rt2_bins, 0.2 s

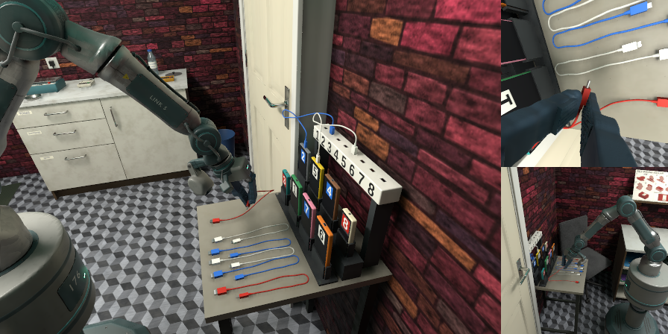R 667 49 842, 40 3 -92, -81 49 -34, 6. Base. Camera 559 -602 1360, 15 84 -52, 97 -22 -6

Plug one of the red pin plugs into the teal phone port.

0 137 140 145 133 66 130 255 128 128 128
